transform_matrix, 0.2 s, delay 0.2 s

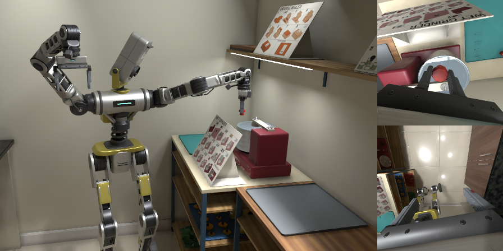R 398 -280 519, 1 0 -100, 0 -100 0, 110. L 277 626 317, 1 0 -100, -82 58 -1, 36. Base. Camera 1814 -449 749, -87 42 -27, 43 90 2
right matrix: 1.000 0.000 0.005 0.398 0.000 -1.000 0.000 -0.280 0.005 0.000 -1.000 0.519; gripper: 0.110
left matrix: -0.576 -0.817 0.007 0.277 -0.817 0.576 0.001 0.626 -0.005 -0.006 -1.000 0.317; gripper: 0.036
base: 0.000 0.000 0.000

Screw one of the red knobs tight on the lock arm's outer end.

right matrix: 1.000 0.000 0.000 0.402 0.000 -1.000 0.000 -0.280 0.000 0.000 -1.000 0.518
left matrix: -0.577 -0.817 0.002 0.280 -0.817 0.577 0.001 0.626 -0.002 -0.001 -1.000 0.316; gripper: 0.026
base: 0.095 0.000 0.003
